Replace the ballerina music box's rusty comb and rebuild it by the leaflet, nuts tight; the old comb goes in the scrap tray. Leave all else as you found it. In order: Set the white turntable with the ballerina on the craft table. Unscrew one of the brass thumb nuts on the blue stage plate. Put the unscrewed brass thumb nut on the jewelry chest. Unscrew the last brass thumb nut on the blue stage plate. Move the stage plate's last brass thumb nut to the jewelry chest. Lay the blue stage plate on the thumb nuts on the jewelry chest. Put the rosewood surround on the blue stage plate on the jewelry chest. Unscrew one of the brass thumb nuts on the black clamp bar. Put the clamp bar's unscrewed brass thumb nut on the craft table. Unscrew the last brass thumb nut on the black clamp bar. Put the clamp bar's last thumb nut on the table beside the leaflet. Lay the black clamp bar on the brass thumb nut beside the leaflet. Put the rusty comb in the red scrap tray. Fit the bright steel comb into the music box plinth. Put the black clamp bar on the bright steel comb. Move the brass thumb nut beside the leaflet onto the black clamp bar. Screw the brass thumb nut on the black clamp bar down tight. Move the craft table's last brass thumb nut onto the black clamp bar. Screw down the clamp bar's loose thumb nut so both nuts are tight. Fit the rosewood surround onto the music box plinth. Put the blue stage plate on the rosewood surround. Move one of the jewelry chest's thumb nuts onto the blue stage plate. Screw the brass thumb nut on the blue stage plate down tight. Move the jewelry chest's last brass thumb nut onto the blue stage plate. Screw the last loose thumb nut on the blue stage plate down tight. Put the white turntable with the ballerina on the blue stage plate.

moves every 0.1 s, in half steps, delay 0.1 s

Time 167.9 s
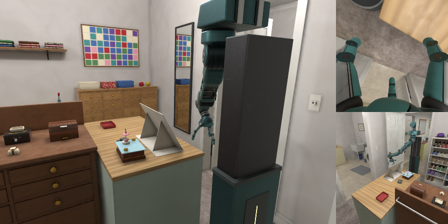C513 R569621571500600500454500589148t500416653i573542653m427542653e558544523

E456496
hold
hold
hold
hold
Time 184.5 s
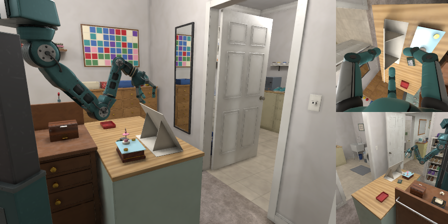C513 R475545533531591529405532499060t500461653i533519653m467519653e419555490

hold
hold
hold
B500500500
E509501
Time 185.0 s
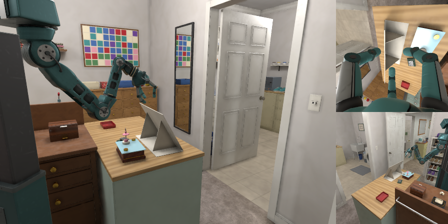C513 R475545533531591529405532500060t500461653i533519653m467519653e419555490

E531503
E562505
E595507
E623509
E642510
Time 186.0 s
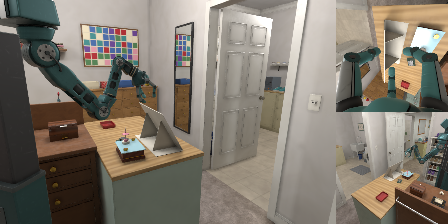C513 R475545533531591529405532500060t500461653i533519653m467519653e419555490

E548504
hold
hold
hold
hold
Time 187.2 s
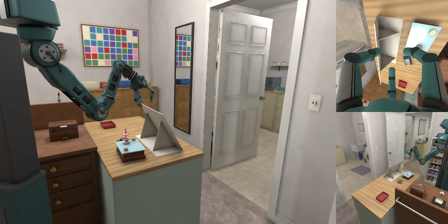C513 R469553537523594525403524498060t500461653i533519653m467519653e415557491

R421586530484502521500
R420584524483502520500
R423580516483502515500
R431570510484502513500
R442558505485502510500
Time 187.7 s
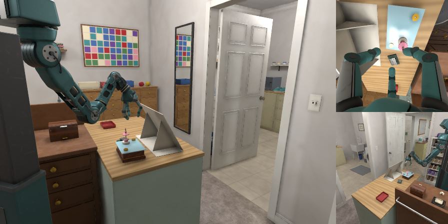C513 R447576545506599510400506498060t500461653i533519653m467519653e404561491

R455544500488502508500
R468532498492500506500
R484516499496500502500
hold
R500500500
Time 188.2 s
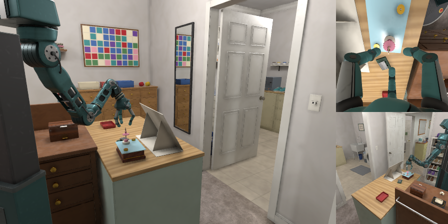C513 R436587545500600500400500499060t500461653i533519653m467519653e399562490

hold
hold
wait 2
R512510501
R519522502
R513542500499500503500
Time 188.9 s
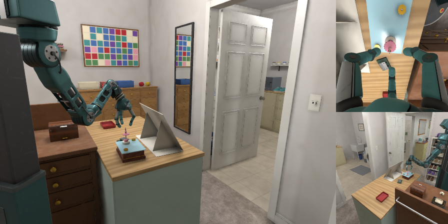C513 R438589545500600500400500499060t500461653i533519653m467519653e399562490

R504560500
R500568500500500500500
R500568500
R500562500
R499554498
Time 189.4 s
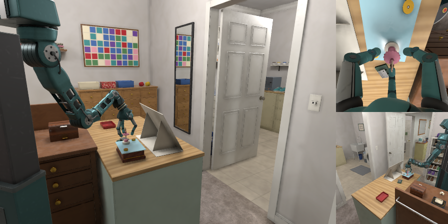C513 R439605545499600499400499499060t500461653i533519653m467519653e399565486

R500544500
R500538500
R499530498
R499520498
R500510500
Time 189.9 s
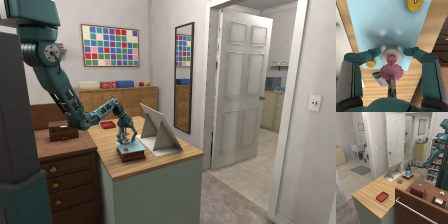C513 R439616545499600500400499499060t500461653i533519653m467519653e398566484

hold
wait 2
Rt500506500i496497500m504497500
hold
Rt500506500i495497500m505497500
Rt500506500i496497500m504497500
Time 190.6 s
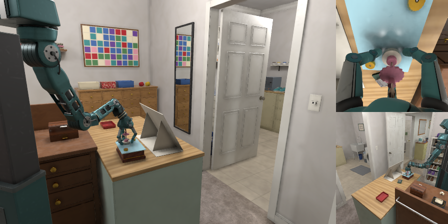C513 R439616545500600500400500499053t500466653i531518653m469518653e398566483

Rt500506500i496497500m504497500
Rt500503500i496497500m504497500
Ri499500500m501500500
Rt500506498i494497498m506497498
Rt500510496i489494495m511494495
Rt500513495i485492494m515491494
Rm514492494
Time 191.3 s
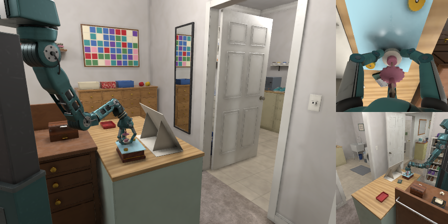C513 R439616545500600500400500499043t500470653i526515652m474515652e398566484

hold
hold
R498494501
R498486501
R500480500
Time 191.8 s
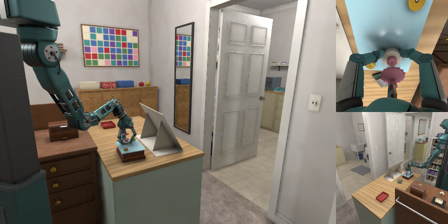C513 R439616545500600500400500499042t500471652i526515652m474515652e398566484

R500476500
R496470504500498500500
R489466510500492500500
R474476524500484500500
R460492536500476500500
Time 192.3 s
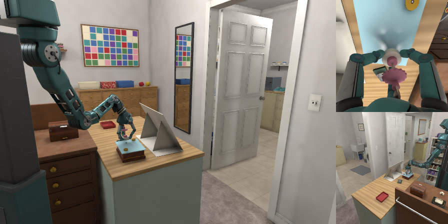C513 R438609546500600500400500496042t500472652i525515652m474515652e398566485

R453500544500472500500
R451500545500470500500
R451498545500470500500
R450500543500470500500
R451500545501470502500
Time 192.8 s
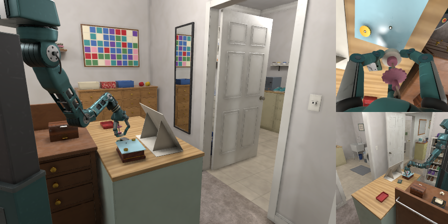C513 R426608557500600500404500471042t500472652i525515652m474515652e394564489

R451498545501470502500
R451498545500470500500
R451500545502470499500
R451500545503470501500
R451500545501470502500
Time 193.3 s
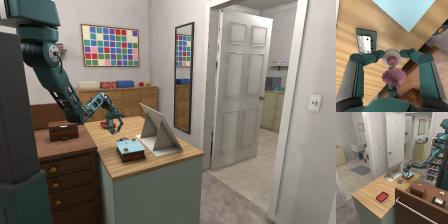C513 R412608569500600499416500445042t500472652i525515652m474515652e389561495

R451502545500470500500
R453506544500470500500
R458528537501474502500
R466552530503480501500
R481570516503488501500
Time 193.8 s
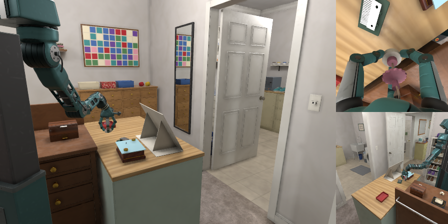C513 R399611581500600499434499425042t500472652i525515652m474515652e386556502

R494572505
R500562500
R500546500
R500534500
R500524500
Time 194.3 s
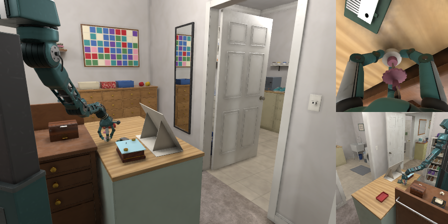C513 R397627583499600500438499421042t500472652i525515652m474515652e385553505

R500518500
R502514499
hold
R500502500
hold
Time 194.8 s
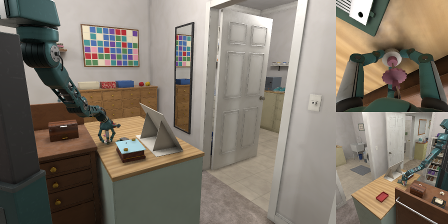C513 R397632583499600500438500421042t500472652i525515652m474515652e385551507

hold
Rt500508497i490494496m510494496
Rt500503499i496498499m503498499
Rt500499500i501500500m499500500
Rt500499500i501501500m499501500
Rt500498500i502501500m499501500
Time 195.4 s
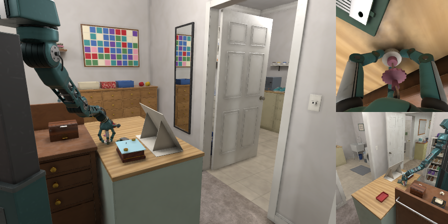C513 R397632583499600500438500421044t500470652i527515652m473515652e385551507

Rt500498500i502501500m498501500
Rt500494500i505503500m495503500
Rt500493500i505503500m494503500
hold
hold
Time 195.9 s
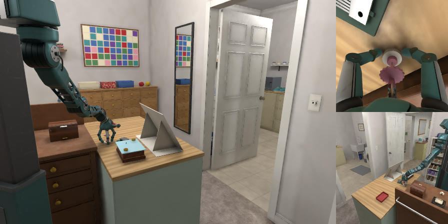C513 R397632583499600500438500421057t500463653i532518652m468518652e385551507

Ri501501500
hold
hold
R500484500
R500464500
R500444500
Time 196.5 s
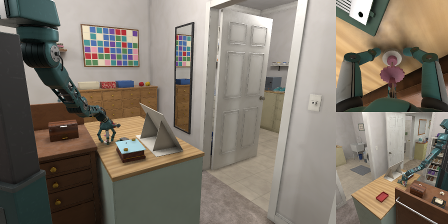C513 R397631583500600500438500421060t500462652i533519652m467519652e385552506

R500428500
R502418499
R500416500
R500426500
R500442500
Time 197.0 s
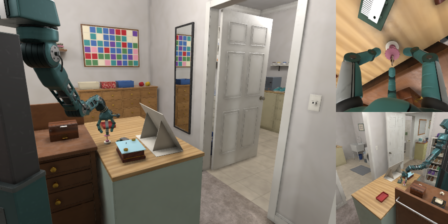C513 R397612583500600501438500422060t500462652i533519652m467519652e385555503

R500468500
hold
hold
hold
R513486496500504500500t500506500i495497500m504497500
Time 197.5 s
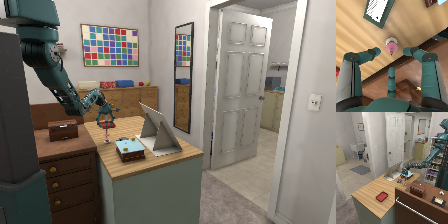C513 R397604583499600500438500421060t500462652i533519652m467519652e385555503

R531476487500510500500t500511500i490495500m509495500
R557482471500520500500t500512500i490494500m510494500
R578494459499528498500t500501500i498499500m502499500
R589500455497530499500t500505498i494496498m506496498
R592500456498530501500t500502500i497499500m503498500
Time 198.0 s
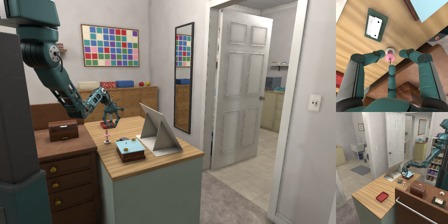C513 R410600576500600500426500433042t500471653i525514652m474515652e389557501

R591502454500532500500t500505499i495497499m504497499
R591500454500532500500t500506498i492496497m507496497
R589500455499530498500t500499500i500500501m499500500
R586500457499528498500t500502499i497498499m503498499
R577500461499526498500t500497502i504502502m497502503
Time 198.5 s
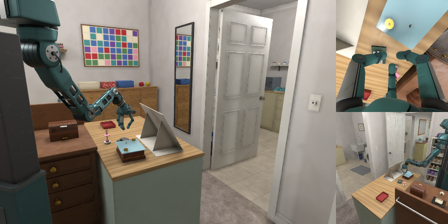C513 R435601564500600500410500456029t500476651i519511651m480512650e399559496

R568502466500524500500t500501500i498499499m501499500
R548516476500516500500t500498501i503502501m498501501
R529530486499510498500m499501501
R511534495
R502528499
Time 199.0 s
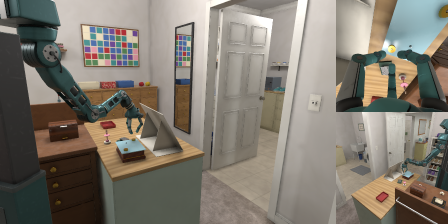C513 R448605557500600500404500472032t500475652i521512652m479512652e405559493

R497516499500500500500
hold
R500500500
hold
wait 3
R501520502
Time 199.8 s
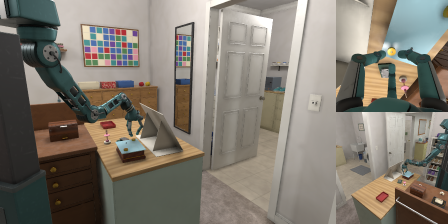C513 R448608557500600500404500472034t500475652i521512652m478513653e404560493

R504538503
R513542504
R526532507
R531518509
R527506504
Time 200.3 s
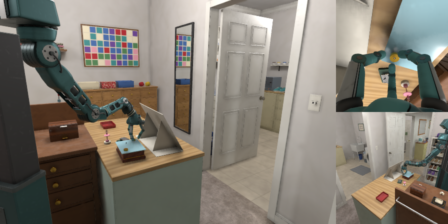C513 R451616558500600500404500472034t500475652i521512652m478513653e406558494

R501498488
R473500469
R460500460
R462502459
R472500494m504497498
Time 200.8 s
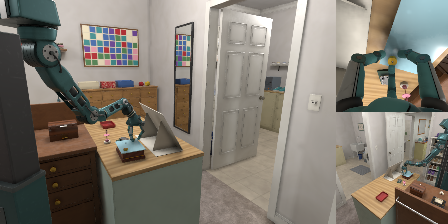C513 R450616554500600500404500472036t500475652i521512652m474515654e404562490

R483500533m502499499
R485500555
R484502557t500502500
R506502530t500505499
R536498500t500502500
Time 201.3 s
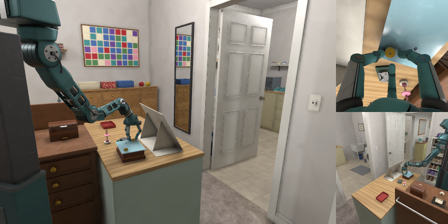C513 R445616560500600500404500472034t500473653i522512652m478513652e403559494

R553498485
R557496485
R523498479i495497499
R482502469
R461502462i499500500
